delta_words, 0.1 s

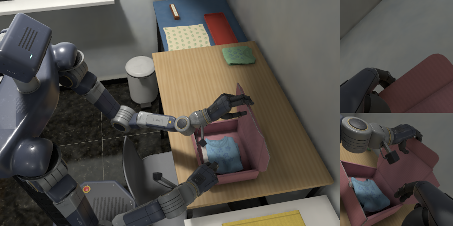R 111 968 486, 27 91 30, 62 -40 68, 82, tips 15 -2 124, 24 95 126, 6 95 126, -10 40 66, -21 39 60. L 268 838 701, 97 17 17, -17 99 -3, 44, tips 15 -19 124, 23 -81 124, 6 -74 125, -10 -41 63, -21 -39 56. Base. Camera 1996, -1 78 63, 100 1 0

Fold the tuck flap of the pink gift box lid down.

R right 0 close 1t501501501i500500500m500500500r500500500l500500500 L left 1 up 1 tipaway 0 open 1t500500500i500500500m500500500r500501503l500500503 B500500500
